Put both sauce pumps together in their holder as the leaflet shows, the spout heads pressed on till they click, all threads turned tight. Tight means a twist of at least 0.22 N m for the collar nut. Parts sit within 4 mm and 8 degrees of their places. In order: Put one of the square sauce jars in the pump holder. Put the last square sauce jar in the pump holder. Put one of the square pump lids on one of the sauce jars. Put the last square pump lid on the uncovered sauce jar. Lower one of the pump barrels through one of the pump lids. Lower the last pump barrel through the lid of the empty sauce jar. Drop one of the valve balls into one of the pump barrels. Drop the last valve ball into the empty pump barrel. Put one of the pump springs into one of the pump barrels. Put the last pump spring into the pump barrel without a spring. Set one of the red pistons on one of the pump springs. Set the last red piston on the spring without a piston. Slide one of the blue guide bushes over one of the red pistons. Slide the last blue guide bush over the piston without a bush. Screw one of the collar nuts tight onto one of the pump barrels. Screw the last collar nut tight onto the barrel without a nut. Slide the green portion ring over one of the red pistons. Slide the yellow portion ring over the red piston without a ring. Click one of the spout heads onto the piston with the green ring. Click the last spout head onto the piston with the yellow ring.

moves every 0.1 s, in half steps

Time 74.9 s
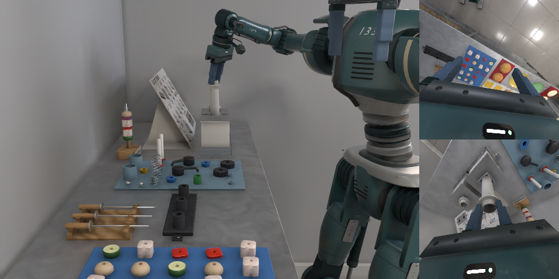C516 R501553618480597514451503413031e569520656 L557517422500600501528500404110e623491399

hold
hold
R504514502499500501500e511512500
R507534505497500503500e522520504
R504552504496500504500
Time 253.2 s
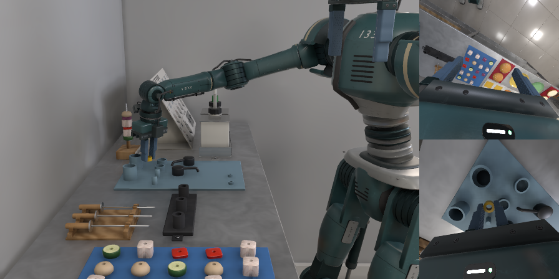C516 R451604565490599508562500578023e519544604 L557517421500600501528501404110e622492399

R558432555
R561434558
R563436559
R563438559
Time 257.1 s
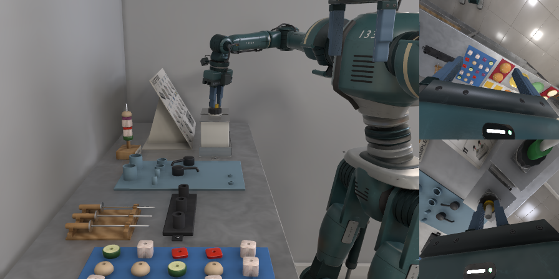C516 R502575618490599508563500578023e571517656 L557517421500600501528500404110e622492399

R500500500500500500526
hold
hold
hold
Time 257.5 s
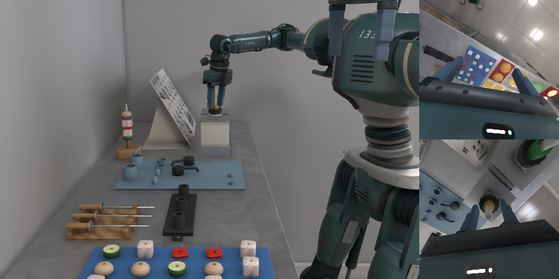C516 R502575618490599508563500578049e571517656 L557517421500600501528500404110e622492399

hold
hold
R500490500
R500476500
R500458500
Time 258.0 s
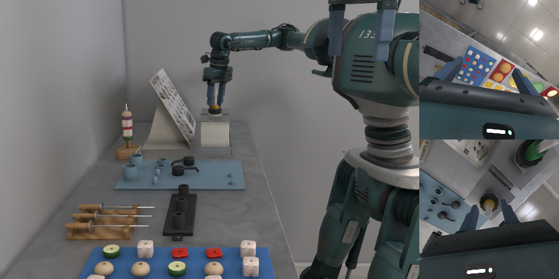C516 R502571618490599508563500578049e571517657 L557517421500600501528500404110e622492399

R500446500
R502444496500498500500
R506456489500496500500
R513476472499492499500
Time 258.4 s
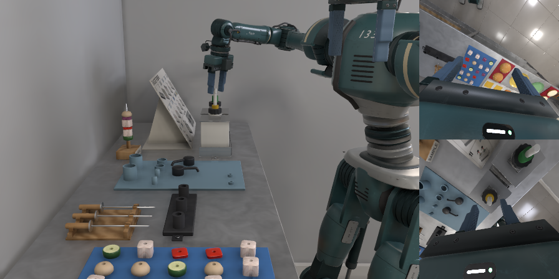C516 R503561617490599508561500579049e570517656 L557517421500600501528500404110e622492399

R519500453497484497500
R514522435497476497500
R503538429499470496500
R486548431497466494500
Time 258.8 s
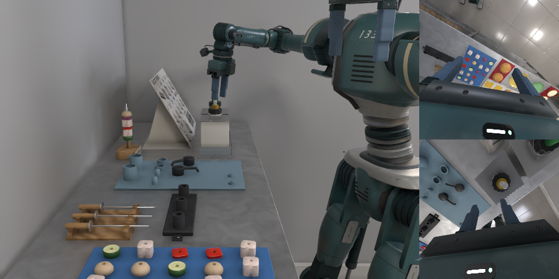C516 R505565606491599505549500587049e565519655 L557517421500600501528500404110e622492399

R470554438497464494500
R457556444497464494500
R448556450497464494500e435532465
R443556455499464496500e441532462
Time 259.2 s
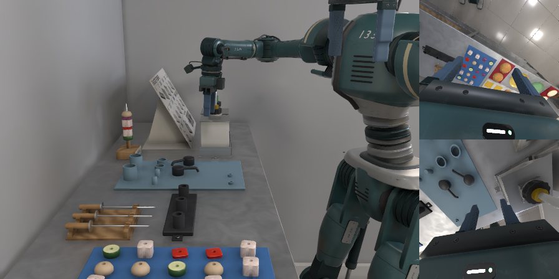C516 R496578593495600501521500598049e552527649 L557517421500600501528500404110e622492399

R438558456499464496500e441534456
R442566458500464494500
R442572458499464496500
R453574464500470497500
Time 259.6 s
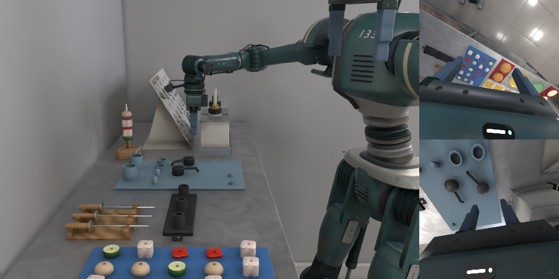C516 R485589585499600500498500600049e539535639 L557517421500600501528500404110e622492399

R467572473500478497500
R484560485500488500500
R492542494500494500500
R499524499
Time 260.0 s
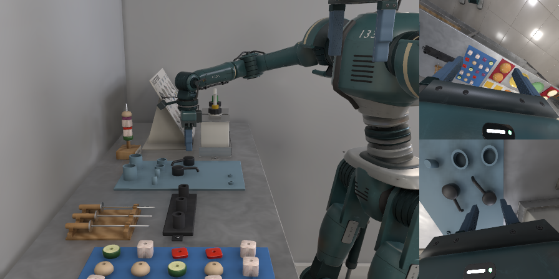C516 R480603580500600500487500599049e535540633 L557517422500600501528500404110e622492399

hold
hold
hold
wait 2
R500516500501502501500
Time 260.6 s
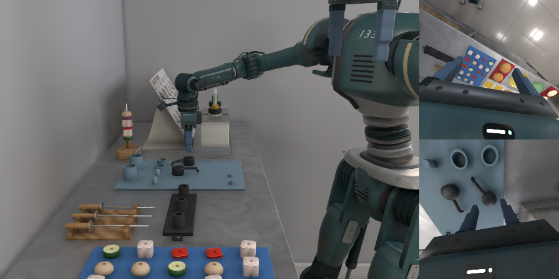C516 R480603581500600500487500599049e535541633 L557517421500600501528500404110e622492399

R500534500
R500546500500502500500
R499546501
R499540501
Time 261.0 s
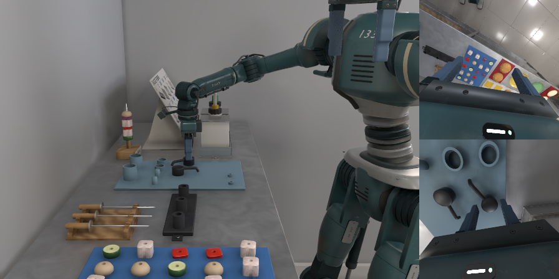C516 R480611581500600500489500599049e535543632 L557517421500600501528500404110e622492399

R501530501
R501516501
hold
hold
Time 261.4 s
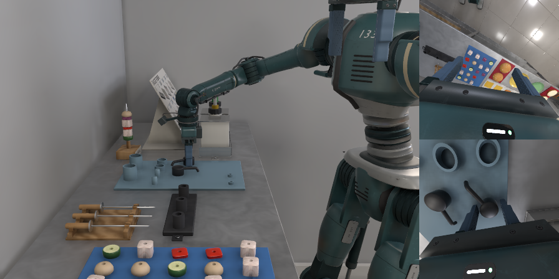C516 R480615581500600500489500599049e535545631 L557517421500600501528500404110e622492399

hold
R500500500500500500481
hold
hold
hold
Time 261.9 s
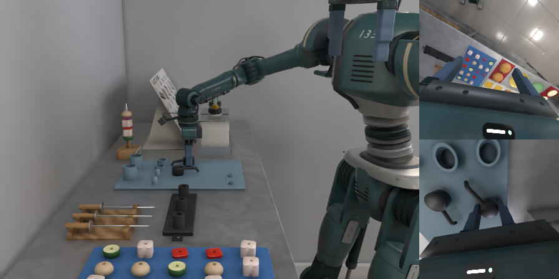C516 R480615581500600500489500599037e535545631 L557517421500600501528500404110e622492399

hold
hold
R500492500500500500492
R500476500
R497462506500494500500
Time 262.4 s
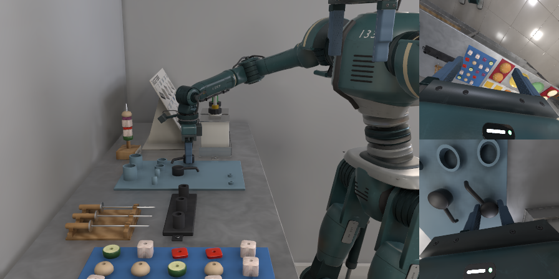C516 R480612581500600500488500599036e535544632 L557517421500600501528500404110e622492399

R493458520500484500500
R490458531500472500500
R490460539500464500500
R490462542500462500500
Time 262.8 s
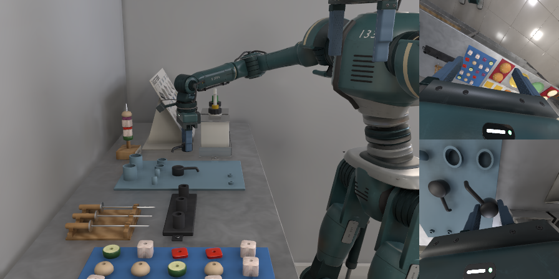C516 R479605586499600500471500596036e537540635 L557517421500600501528500404110e622492399

R490462542500460500500
R493466542501460499500
R491468543501460499500
R493468542499460499500
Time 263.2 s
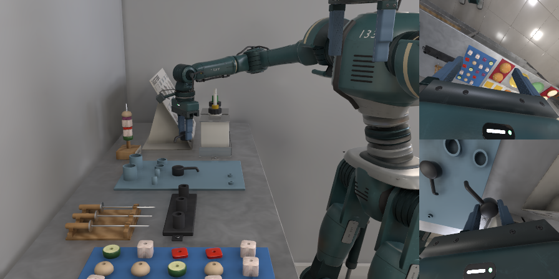C516 R477597596499600500442500582036e539536639 L557517421500600501528500404110e622492399

R493468542500460500500
R495468542500460500500
R495470542501462499500
R495470542501462499500
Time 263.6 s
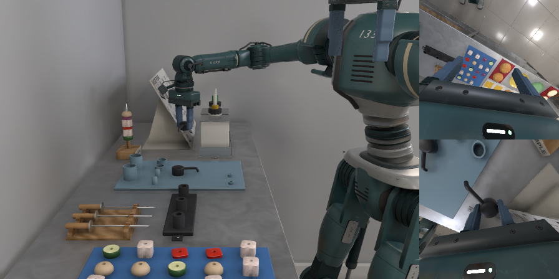C516 R475590605499600500422500562036e542533642 L557517421500600501528500404110e622492399

R497470541500460500500
R498470540500460500500
R500472541500460500500
R500472541501460499500
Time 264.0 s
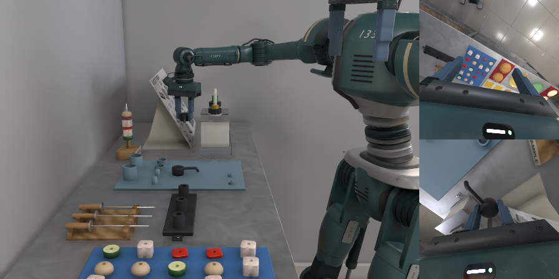C516 R475585613499600500409499540036e545530644 L557517421500600501528500404110e622492399

R500470541501460499500
R503470538500460500500
R504470540499460499500
R505472541500460500500
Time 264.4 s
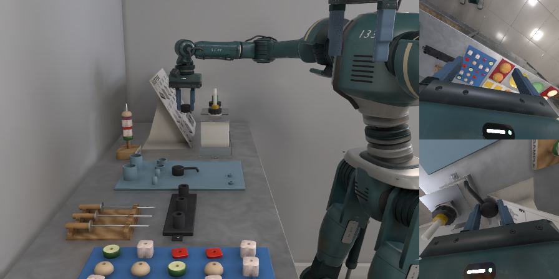C516 R476578622499600499400500509036e548528646 L557517421500600501528500404110e622492399

R505472538501460499500
R508472539501460499500
R510470537500460500500
R513472537500460500500
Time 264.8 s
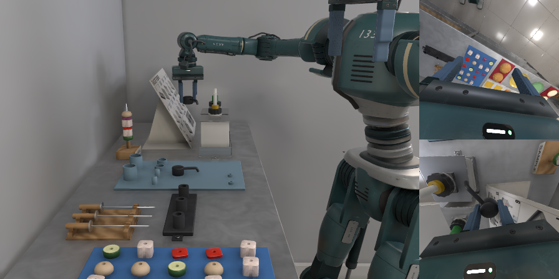C516 R477572630499600500402499480036e551525648 L557517421500600501528500404110e622492399

R514472536500460500500
R517472536500462497500
R520472536500462497500
R522474536500460500500
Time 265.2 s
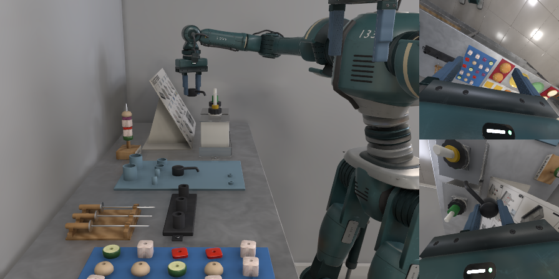C516 R480567637500600499410500457036e555523651 L557517421500600501528500404110e622492399

R524474535500460500500
R528472534500460500500
R530474532500460500500
R535476533501460499500
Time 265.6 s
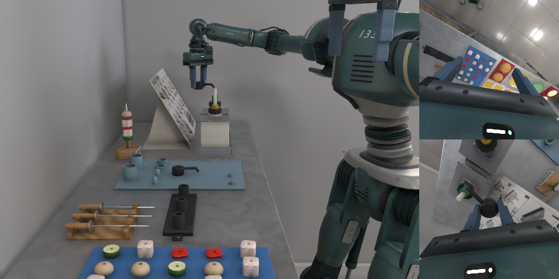C516 R486561644499600499426499433036e561521653 L557517421500600501528500404110e622492399

R540478531501460499500
R541482527499462499500
R540486523499466499500
R533494518500474500500
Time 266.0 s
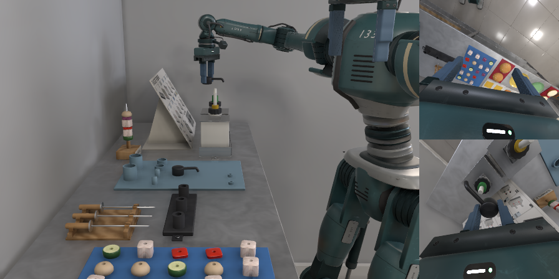C516 R495557650500600499449499414036e569518656 L557517422500600501528500404110e622492399

R525502512500482500500e524496508
R515506508e513504505
R506502503500496500500e504504502
hold
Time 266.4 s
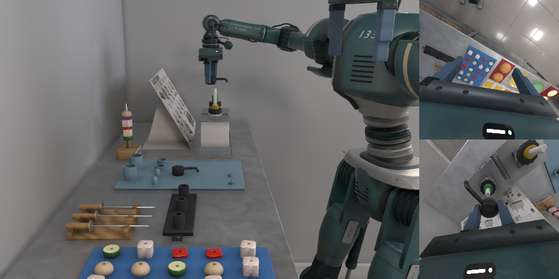C516 R498558652499600499455499411036e573518657 L557516422500600501528500404110e622492399

hold
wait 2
R512502492
R523504484501500499500
R525506486
